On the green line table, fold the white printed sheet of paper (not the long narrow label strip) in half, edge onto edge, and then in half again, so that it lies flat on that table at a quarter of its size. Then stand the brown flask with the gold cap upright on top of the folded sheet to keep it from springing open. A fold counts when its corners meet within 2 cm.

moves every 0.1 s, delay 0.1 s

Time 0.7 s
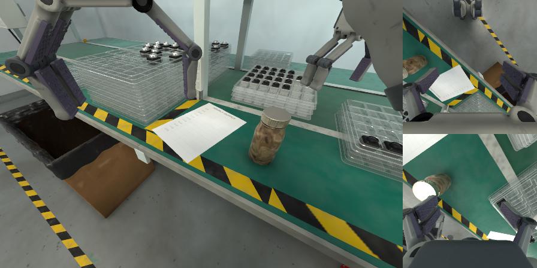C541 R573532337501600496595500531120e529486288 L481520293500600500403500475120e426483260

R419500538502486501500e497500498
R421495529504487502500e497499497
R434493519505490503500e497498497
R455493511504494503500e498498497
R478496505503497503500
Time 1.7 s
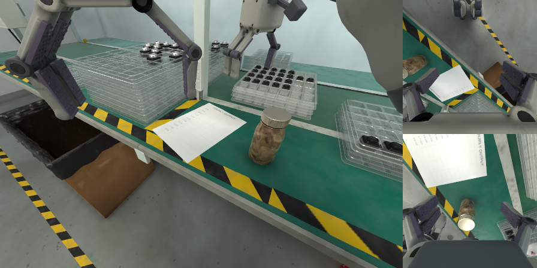C541 R533531353500600500585500552120e528487287 L481520293500600500403500475120e426483260

R498508498497499499500
R496515496494499498500e503504505
R494521494492498497500e505504507
R492526492490497496500e506506508
R490529491489495496500e506509509
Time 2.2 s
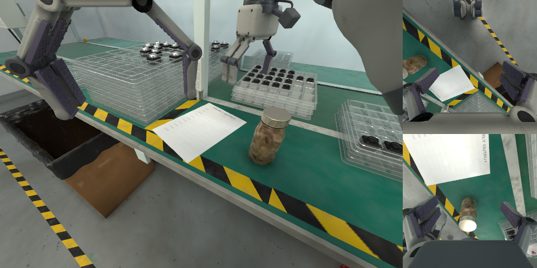C541 R532536352502600494585502553120e528488289 L481520293500600500403500475120e426483260

R487531490489494496500e506510511
R485532489490493495500e505510511
R482530489491492495500e506511511
R480526491493492496500e508511512
R478523494495491497500e508513512
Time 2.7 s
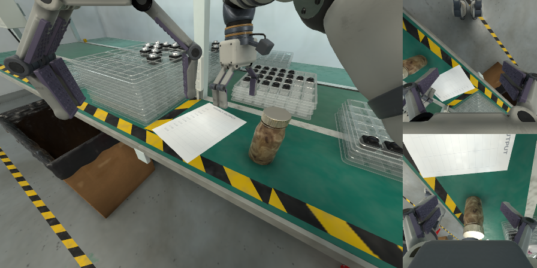C541 R526550347512597478579504561120e531492293 L481520293500600500403500475120e426483260

R477519497497491498500e509514512
R475515499500492500500e508512511
R474508503503493502500e509510509
R475504506506495504500e509508509
R476499510507496505500e510510508
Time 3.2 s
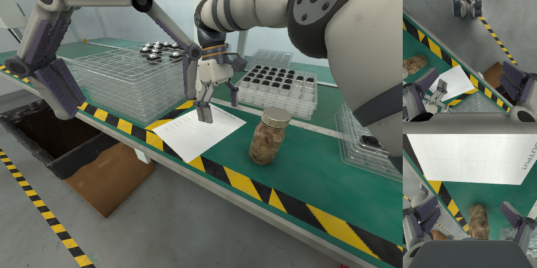C541 R515559346518596477571504571120e534498299 L481520293500600500403500475120e426483260

R478495512508498506500e510508506
R480491514509500507500e508506506
R484489515509502507500e509505504
R487488515509503507500e510505505
R491489514508504507500e511503505
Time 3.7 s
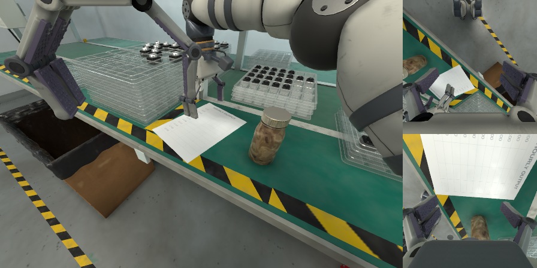C541 R505556351510599490569501573120e538502302 L481520293500600500403500475120e426483260

R493490512507504506500e509503505
R495490510505503505500e506503503
R497494507503502503500
R499496505502502502500
hold
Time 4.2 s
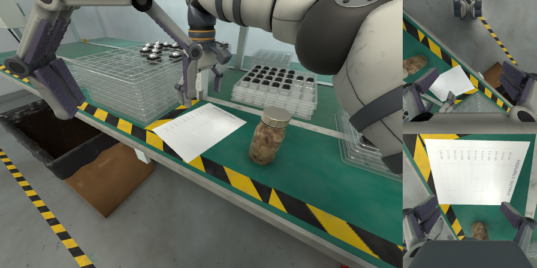C541 R502551357501600499573500569120e541504304 L481520293500600500403500475120e426483260

hold
hold
R498518505
R497535510500499500496
R496549514
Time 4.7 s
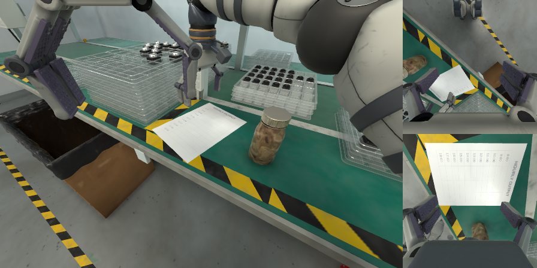C541 R501552358500600500573500568120e541504304 L481520293500600500403500475120e426483260

R496548515500500500494
R497548514501500500500
R497545513
R498536509
R498524505
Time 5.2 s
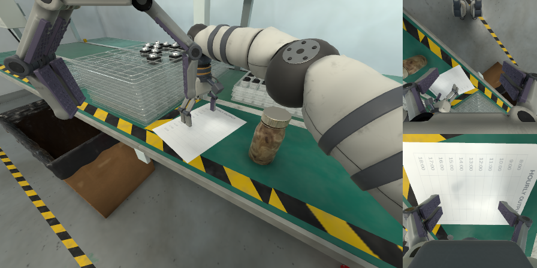C541 R500575364500600499573500568114e535519307 L481520293500600500403500475120e426483260

R499516502
R499513501
R500509501
hold
hold
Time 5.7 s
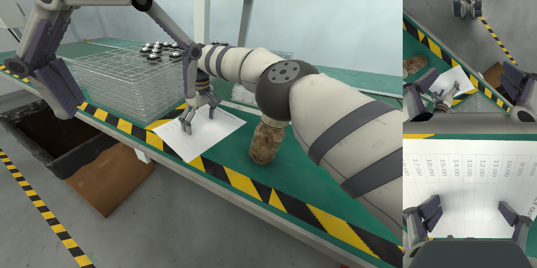C541 R499583365500600500573500569114e534523307 L481520293500600500403500475120e426483260

R500500500500500500490
R500500500500500500490
R500500500500500500490
hold
R500500500500500500490
hold
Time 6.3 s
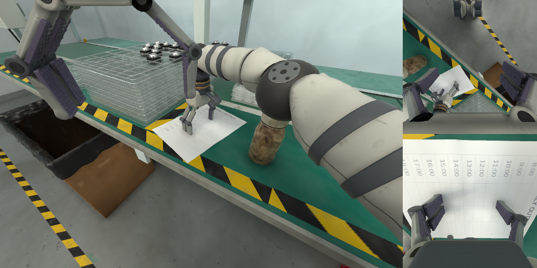C541 R499583365500600500573500568105e534523307 L481520293500600500403500475120e426483260

R500503501500500500496
hold
R500504500
hold
hold
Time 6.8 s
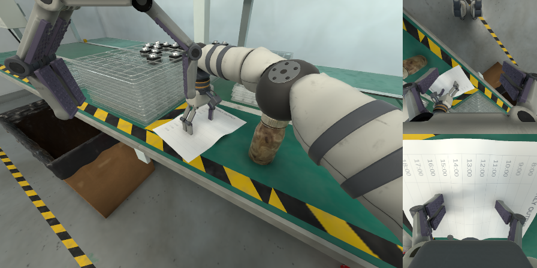C541 R499582365500600500573500568103e534523307 L481520293500600500403500475120e426483260

hold
R500503500
R500502500500500500490
R500502500500500500490
R500502500500500500490
hold
R500504501500499500490
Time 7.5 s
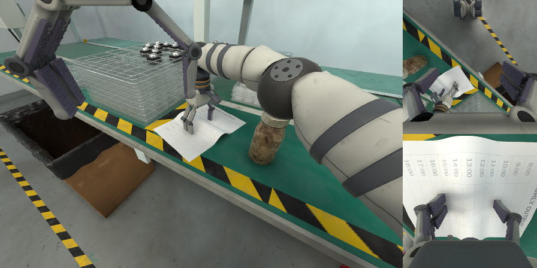C541 R499582365500600500573500568096e534523307 L481520293500600500403500475120e426483260

R500505501500499500490
R500506501500499500490
R500506500500500500490
R500507500500500500490
hold
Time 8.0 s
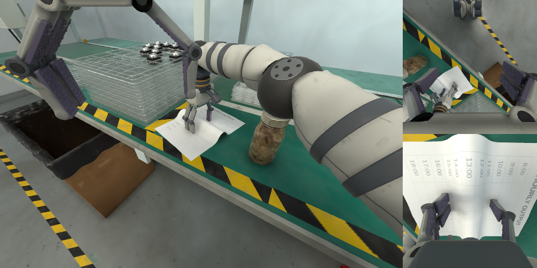C541 R499581365499600501573500568082e534522307 L481520293500600500403500475120e426483260

R500508501
R500505501
R500502501499499499490
R500501501499499500490
R499502500500500500490
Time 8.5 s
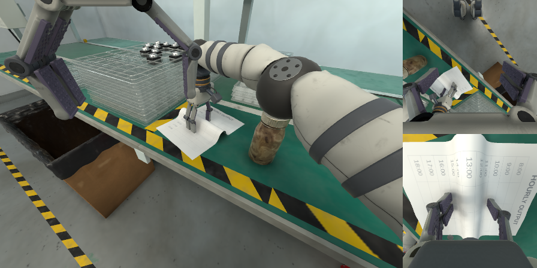C541 R500580365500600500573500568072e534522307 L481520293500600500403500475120e426483260

R499503500500500500490
R499504499500500500490
R500504500500500500490
R500505500500499500490
R500505501500499500490
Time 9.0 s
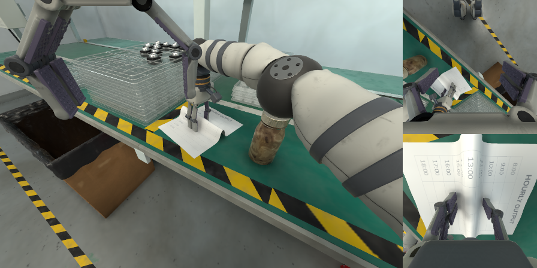C541 R499580365500600500573500568053e534522307 L481520293500600500403500475120e426483260

R500505501500500500490
R500505501500500500490
R500506501500500500490
R500506501500500500490
hold
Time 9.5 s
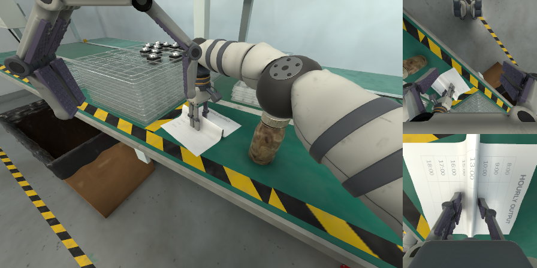C541 R499580365500600500573500568033e534522307 L481520293500600500403500475120e426483260

hold
R500505500500499500490
R500501500500499500490
R500497501500500500490
R501496501500500500490
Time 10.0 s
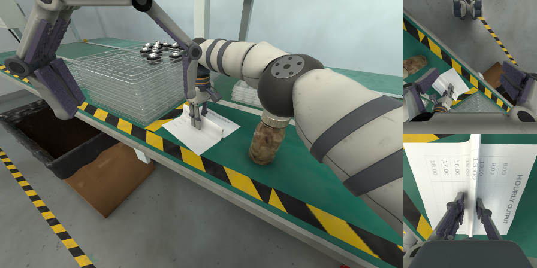C541 R499580365500600500573500569019e534521307 L481520293500600500403500475120e426483260

R500497500500500500492
R500499500500500500493
hold
R500501500500500500495
hold
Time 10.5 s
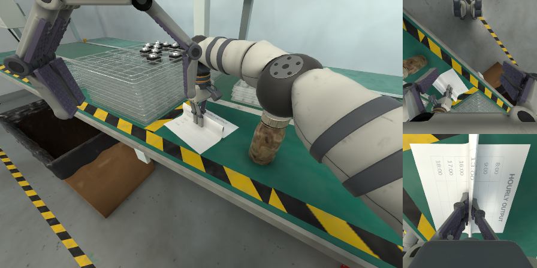C541 R499578365500600500573500568001e534521307 L481520293500600500403500475120e426483260

hold
R500500500
R500496499 L500502502499497497497
R500488497 L500505505496493491500
R500482496 L500508507494488486500
R500480495 L500509508493487484500
